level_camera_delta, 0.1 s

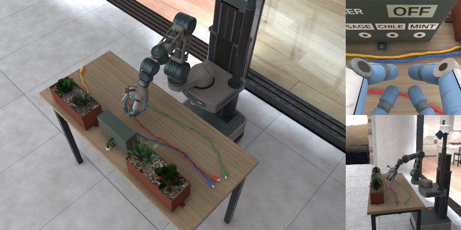R -221 1339 1086, -40 83 -38, -8 38 92, 26, tips 0 -23 158, 23 0 158, 0 23 158, -23 0 158. Camera 1415, -1 78 62, 100 1 0

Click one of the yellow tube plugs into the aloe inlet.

R485519475495499503501t500500500i500500500m500500500r500500500
